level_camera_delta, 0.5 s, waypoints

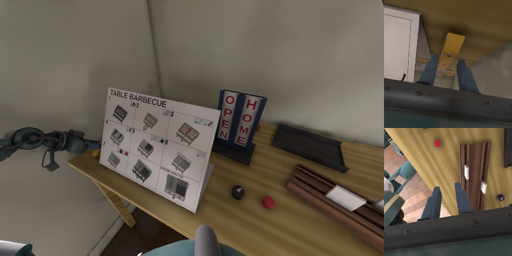R 315 88 167, -1 100 -1, 66 1 75, 26. L -401 385 408, 33 70 63, -88 -1 47, 34. Base. Head 5 36. Camera 1193, 0 59 81, 100 0 0

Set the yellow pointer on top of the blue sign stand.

R500500500500501500500 L511526518500501500500 B500500500
